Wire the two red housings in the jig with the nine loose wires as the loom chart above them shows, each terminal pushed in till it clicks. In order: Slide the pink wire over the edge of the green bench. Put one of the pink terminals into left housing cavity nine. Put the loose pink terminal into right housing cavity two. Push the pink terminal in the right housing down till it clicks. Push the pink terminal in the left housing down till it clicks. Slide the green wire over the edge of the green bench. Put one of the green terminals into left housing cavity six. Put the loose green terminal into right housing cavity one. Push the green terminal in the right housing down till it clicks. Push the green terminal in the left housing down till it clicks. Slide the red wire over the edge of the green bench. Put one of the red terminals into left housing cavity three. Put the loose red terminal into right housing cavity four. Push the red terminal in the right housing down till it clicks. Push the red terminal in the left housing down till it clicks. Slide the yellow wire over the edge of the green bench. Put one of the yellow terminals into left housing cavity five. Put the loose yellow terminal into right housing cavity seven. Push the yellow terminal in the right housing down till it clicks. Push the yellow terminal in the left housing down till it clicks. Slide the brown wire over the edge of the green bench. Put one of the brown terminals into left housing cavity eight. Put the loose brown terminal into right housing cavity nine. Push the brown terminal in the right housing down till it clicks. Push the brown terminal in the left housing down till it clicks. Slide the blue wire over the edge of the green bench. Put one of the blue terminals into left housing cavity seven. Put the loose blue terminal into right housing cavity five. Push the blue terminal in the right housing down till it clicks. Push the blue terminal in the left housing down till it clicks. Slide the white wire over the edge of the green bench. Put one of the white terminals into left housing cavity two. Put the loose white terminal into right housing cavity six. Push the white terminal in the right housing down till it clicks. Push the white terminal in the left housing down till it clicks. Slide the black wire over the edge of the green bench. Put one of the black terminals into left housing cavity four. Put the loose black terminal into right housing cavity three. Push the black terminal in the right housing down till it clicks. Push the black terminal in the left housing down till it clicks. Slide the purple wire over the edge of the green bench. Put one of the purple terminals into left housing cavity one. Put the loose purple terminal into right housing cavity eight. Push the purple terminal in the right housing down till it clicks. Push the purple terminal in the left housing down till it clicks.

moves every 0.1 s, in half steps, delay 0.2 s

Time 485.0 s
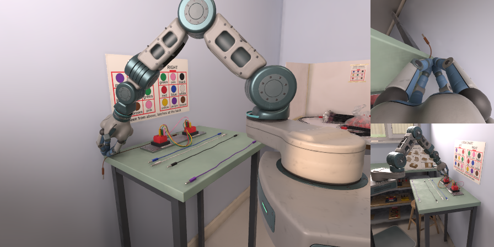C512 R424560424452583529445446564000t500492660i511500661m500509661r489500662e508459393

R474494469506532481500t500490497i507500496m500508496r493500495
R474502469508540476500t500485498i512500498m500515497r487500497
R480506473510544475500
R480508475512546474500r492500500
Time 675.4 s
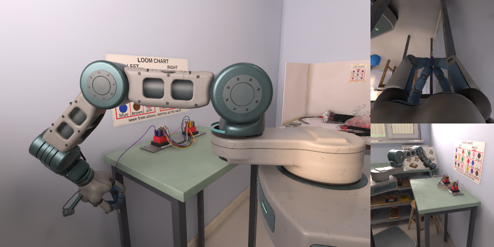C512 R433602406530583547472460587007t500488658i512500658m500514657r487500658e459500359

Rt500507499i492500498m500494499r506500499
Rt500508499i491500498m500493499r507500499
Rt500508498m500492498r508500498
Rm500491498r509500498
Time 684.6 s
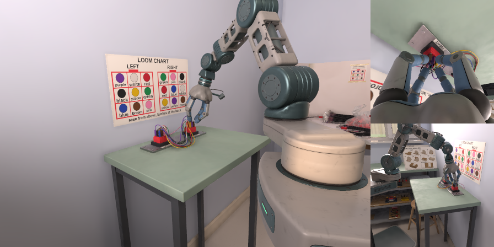C512 R507544482468594509436485424029t500476658i523500658m500524657r476500658e556450420

hold
hold
hold
hold
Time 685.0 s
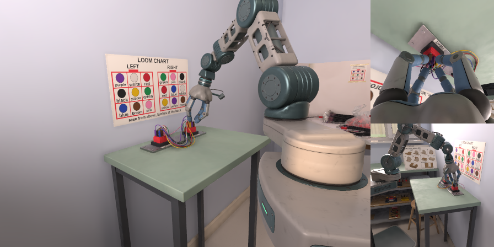C512 R507544482468594509436485424029t500476658i523500658m500524657r476500658e556450420

hold
hold
hold
hold
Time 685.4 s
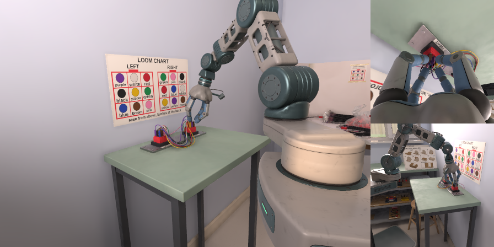C512 R507544482468594509436485424029t500476658i523500658m500524657r476500658e556450420

hold
hold
hold
R499492498t500494500i507500500m500507500r493500500
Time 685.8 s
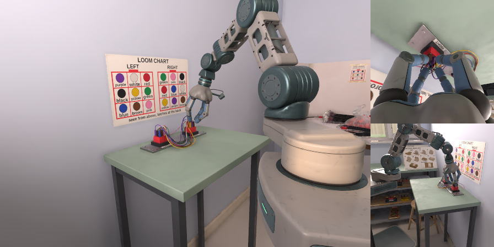C512 R507544482468594509436485424029t500476658i523500658m500524657r476500658e556450420

R497486499498502501500t500492500i508500500m500508500r492500500
R490484497487516499500
R482486496473530495500
R473490495464540494500
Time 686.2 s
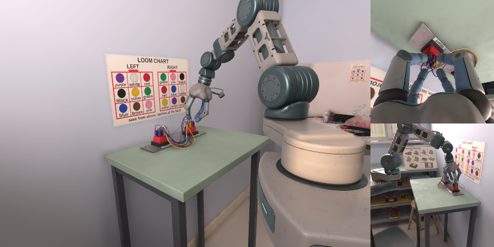C512 R506541482469595507433483428042t500469658i530500658m500530657r470500658e555450420

R473494495462544495500
R480498497469536497500
R486500497480524497500
R488502496489512500500
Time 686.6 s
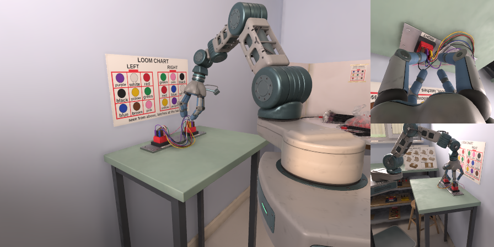C512 R501540480472596491415471457044t500468658i531500658m500531657r468500658e549455428

R490502495496504501500
R492506496
R495508498500500500500
R495512498
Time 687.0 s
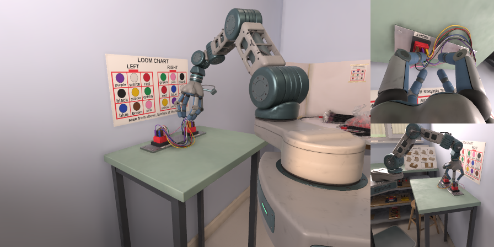C512 R499541480471595488412469463044t500468658i531500658m500531657r468500658e548457429

R497514499
R502520499
R506526498t500499500
R506532498t500496501
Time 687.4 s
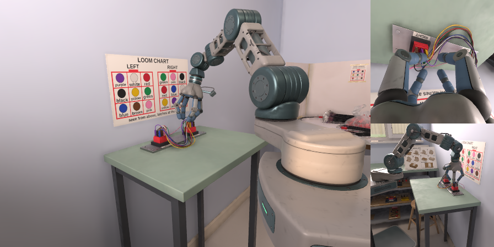C512 R498543480472595488412469463041t500472656i531500658m500531657r468500658e548457430

R500538494t500493503e505508509
R499536492t500489505
R498532490t500485507
R495530493t500481509
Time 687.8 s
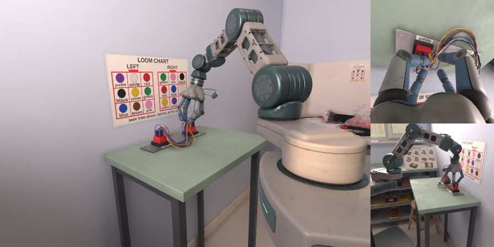C512 R501545480472595490412470463033t500480651i531500658m500531657r468500658e549457430

R491528499t500478510r501500499
R492530501t500475510
Rt500473510
Rt500471510
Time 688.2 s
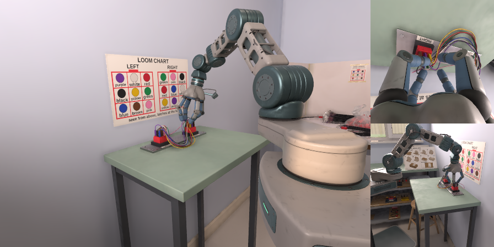C512 R500545480473596490412471463033t500480652i531500658m500531657r469500657e549458430

Rt500469511
R494530500t500467510
R494518500t500466510
R496502501t500466509
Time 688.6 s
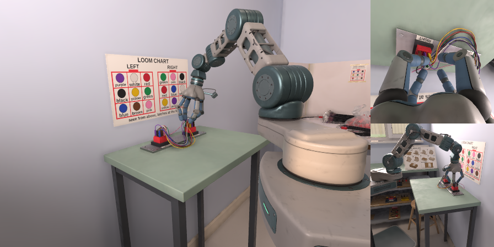C512 R500544480473596490412471462035t500477654i531500658m500531657r469500657e548458430

R499478503t500467507
R500458500498506501500t500471504r499500501
R486446486503522497500t500481501
R465448464507538489500t500507498
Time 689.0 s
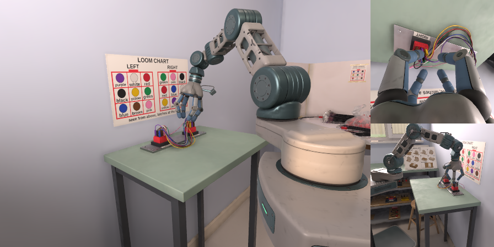C512 R498538480473596489411471464064t500448663i531500658m500531657r469500657e548457429

R445468448509550484500t500522496
R439486444510556481500t500523496
R441492445510558481500
R441492445510560481500t500506498
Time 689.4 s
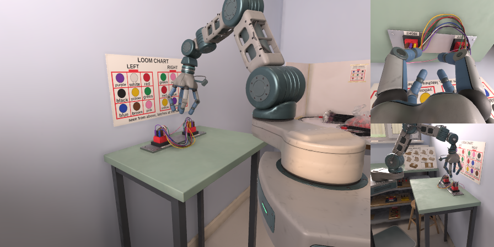C512 R488531470483598504402483501048t500465659i531500658m500531657r468500658e542448413

R439494446511560479500
R439494444511560479500
R439494444511560479500
R442500447509558479500
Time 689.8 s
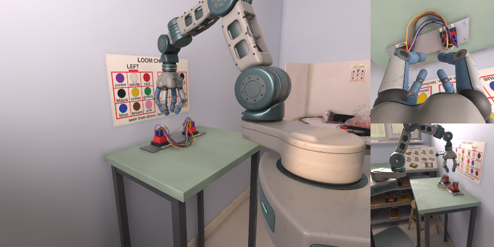C512 R476529458501599515410494543044t500468657i531500658m500531657r468500658e527446402

R456522461507544485500
R475544479507528489500
R495544498504514494500
R503534503
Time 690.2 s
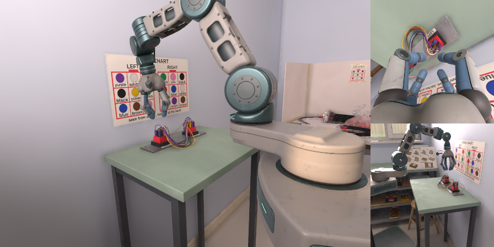C512 R468535452516597518426500567044t500468657i531500658m500531657r468500658e511451398

R507526508
R510524511
R508520510
R506514504
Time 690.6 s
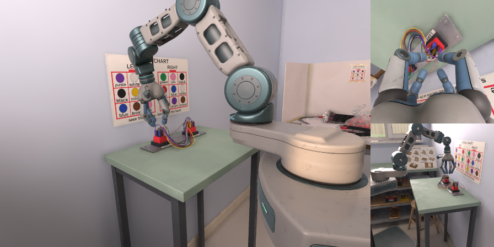C512 R470541454517597518426500567044t500468657i531500658m500531657r468500658e510452399

R503510501
R501512502i501500500
R499520498
R498526494
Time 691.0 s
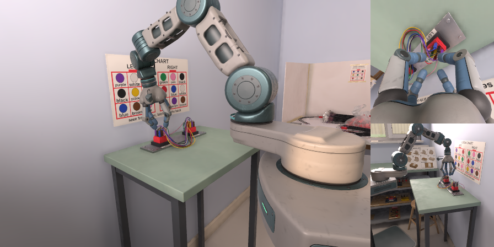C512 R470543454516597518426500567044t500468657i529500656m500531657r468500658e510452400

R500532494i505500502
R502536495i508500503
R507534495t500501500i512500506
R509532495i513500507m500498500r503500499
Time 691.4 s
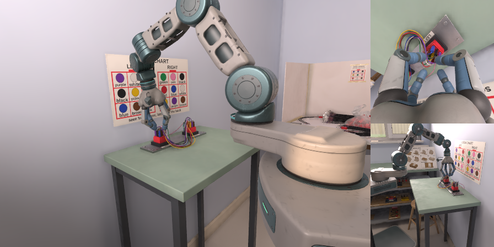C512 R469545452514597518426499567045t500467657i521500651m500531657r468500658e509452400

R504530499t500506498i506500505m500491497r510500496
R501528504t500510496i500500502m500485494r517500493
R500526506i501500503r513500495
Rt500505499i508500506m500499500r501500500
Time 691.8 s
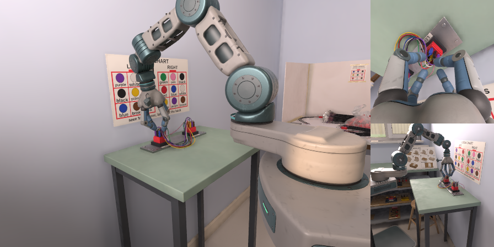C512 R468546452515597518426499567035t500468657i517500649m500522654r479500654e509453400

R503524508
Rt500505499i508500506r497500501
Rr499500501
hold
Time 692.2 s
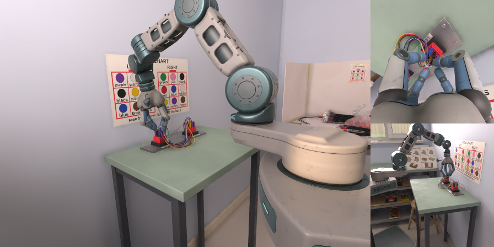C512 R468546452515597517425500567036t500468657i517500649m500522655r478500654e508453400

R507528506
R508532505
R510534505i508500507e502508510
hold
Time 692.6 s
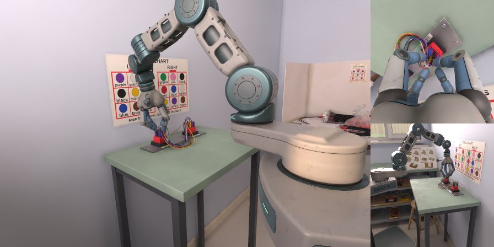C512 R468546451515597518425499567036t500468657i517500648m500523655r477500655e508453400

hold
hold
R508514505
R508494505
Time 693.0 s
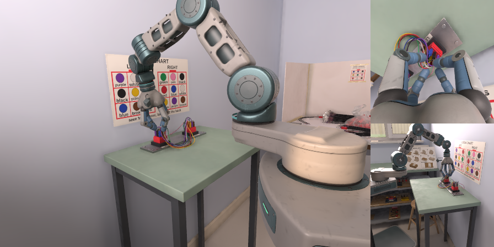C512 R468546451515597518425499567036t500468656i517500648m500523655r477500655e509453401

R508464504
R507436502502500499500t500505499i504500503m500498499r502500499
R511422502503490503500t500505499i497500500m500496499r504500499
R523424504505478507500t500504499i495500498m500495498r505500498
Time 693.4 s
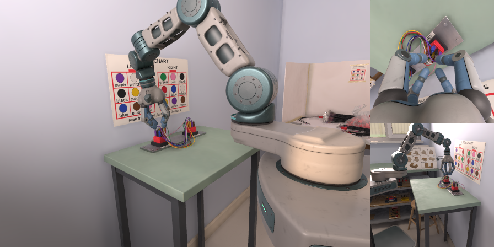C512 R470536452515597518425499566030t500473656i525500655m500522655r478500655e511451399

R543434507506462511500t500500502i501500503m500502503r498500503
R560446512507450514500t500500502i502500503
R565454514508446516500t500500502i502500503
R565456514506446517500t500511495i484500492m500484492r516500492
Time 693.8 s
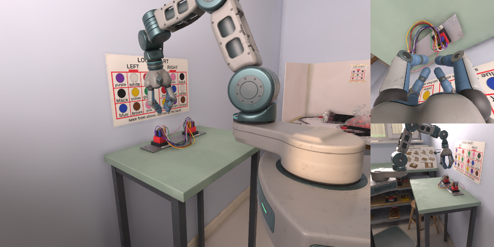C512 R480523454500597526409489540029t500475657i524500657m500523657r478500657e529444394

R562458513506444517500t500524487i464500478m500464477r536500477
R562458513506446517500t500499501i502500501m500503501r497500501
R545470511504464511500
R519488506501484504500r485500506
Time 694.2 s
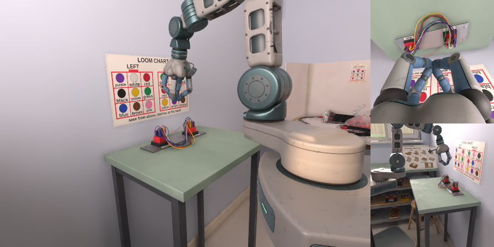C512 R491515457480594527403477505005t500487652i510500651m500511651r491500651e553441388

Rm500507503r492500503
hold
hold
R510494503501494502500
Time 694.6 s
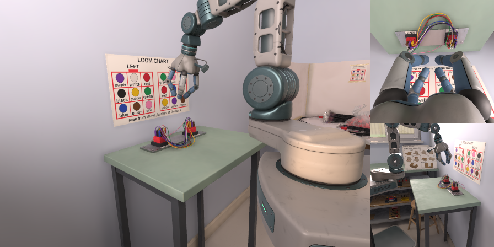C512 R493513457476594526403476498027t500477657i523500657m500523657r477500657e556441387

R517490506502488506500
R517492505501490504500
R507498502
hold
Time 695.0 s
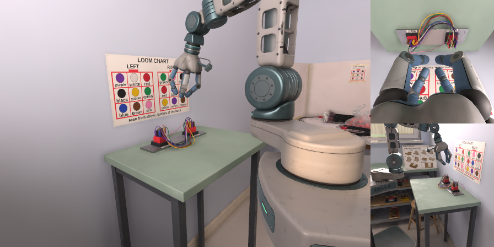C512 R496511458472593525404474492028t500477657i523500657m500523657r476500657e559441387

hold
hold
hold
hold
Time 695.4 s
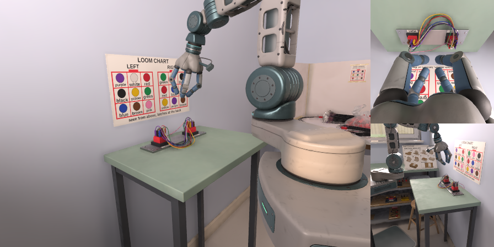C512 R496511458473593525404474492028t500477657i523500657m500523657r476500657e559441387

hold
hold
hold
hold
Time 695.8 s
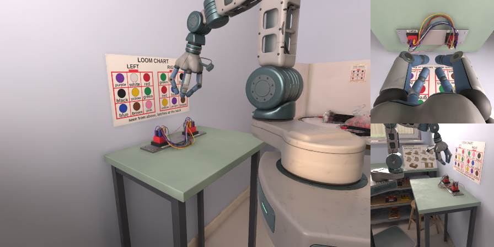C512 R496512458473593525404474492028t500477657i523500657m500523657r476500657e559441387

hold
hold
hold
hold
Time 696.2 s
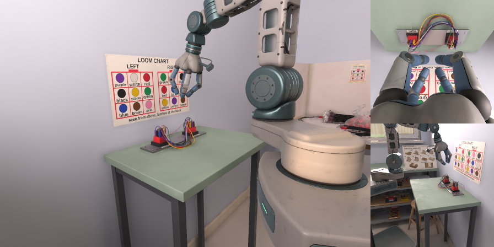C512 R496512458473593525404474492028t500477657i523500657m500523657r476500657e559441387

done
